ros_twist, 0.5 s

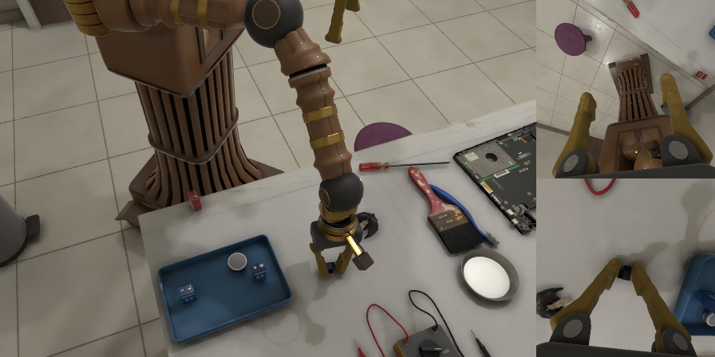R 571 -367 16, 12 -17 -98, -81 -59 0, 18. L 430 -22 324, 0 0 -100, 0 -100 0, 100. Camera 595 -742 792, -24 54 -81, 91 42 1

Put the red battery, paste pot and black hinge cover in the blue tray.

right_twist: {linear: {x: 0.001, y: -0.001, z: 0.037}, angular: {x: 0.00, y: -0.01, z: 0.00}}
right_gripper: {position: 0.012}
left_twist: {linear: {x: 0.000, y: 0.000, z: 0.000}, angular: {x: 0.00, y: 0.00, z: 0.00}}
left_gripper: {position: 0.100}
